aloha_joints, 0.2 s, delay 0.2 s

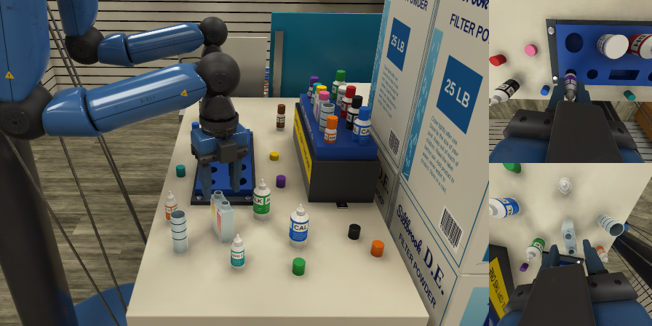R joints 3 -15 121 0 -105 74, 336 -230 113, 0 0 -100, -98 -22 -1, 48. L joints -7 -8 109 0 -102 -14, 383 178 89, 0 0 -100, -36 -93 0, 23. Torso joints 845. Base. Camera 235 -916 566, 18 85 -50, 98 -20 1
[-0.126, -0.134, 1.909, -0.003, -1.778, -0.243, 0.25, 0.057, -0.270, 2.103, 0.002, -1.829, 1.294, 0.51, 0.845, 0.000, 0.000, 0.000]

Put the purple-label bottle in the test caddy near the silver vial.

[-0.127, -0.134, 1.899, -0.003, -1.769, -0.242, 0.00, 0.058, -0.270, 2.099, 0.002, -1.825, 1.296, 0.51, 0.845, 0.000, 0.000, 0.000]
